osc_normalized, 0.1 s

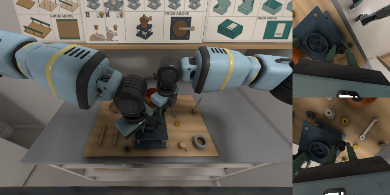R 459 -70 974, 0 0 -100, 69 -72 0, 32. L 354 34 974, 0 0 -100, -69 72 0, 32. Base. Head 0 46. Camera 177 0 1351, 70 0 -72, 0 -100 0

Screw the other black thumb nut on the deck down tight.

[-0.002, 0.000, -0.003, -0.002, -0.001, -0.260, 0.66, -0.002, -0.002, -0.005, 0.004, 0.003, -0.254, 0.66, 0.000, 0.000, 0.000, 0.000, 0.000]
